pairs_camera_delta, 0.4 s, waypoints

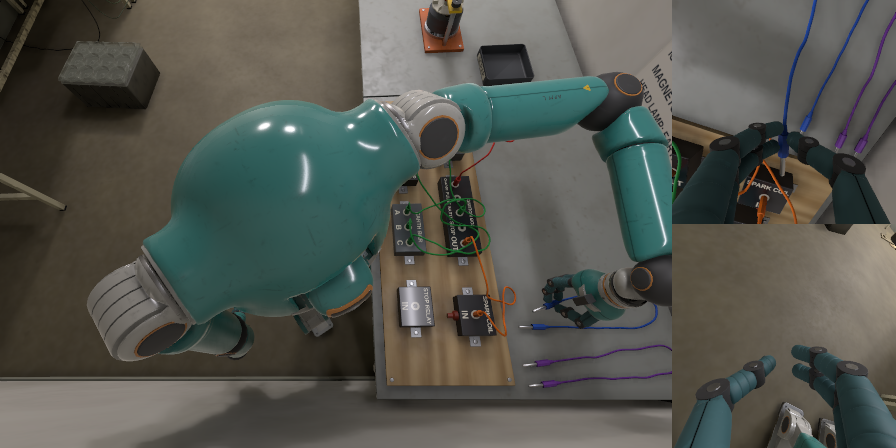R -375 318 1207, -30 -27 92, 42 -90 -13, 17, tips 0 -18 145, 12 16 146, -12 16 146. L 461 164 671, 0 36 93, 31 89 -34, 5, tips 0 12 145, 12 -9 146, -12 -12 146. Base. Camera 1580, -5 -36 -93

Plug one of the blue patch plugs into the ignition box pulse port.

R: position x=+0 y=+0 z=+0 grip=+1 thumb thumb_x=+0 thumb_y=+0 thumb_z=+0 index index_x=+0 index_y=+0 index_z=+1 middle middle_x=+0 middle_y=+0 middle_z=+1 | L: position x=-22 y=-50 z=-42 rotation rx=+2.6 ry=-19.7 rz=-17.1 grip=-5 thumb thumb_x=+0 thumb_y=-13 thumb_z=-6 index index_x=+0 index_y=+10 index_z=-5 middle middle_x=+0 middle_y=+11 middle_z=-4 | base forward=+0 left=+0 turn_left=+0.0
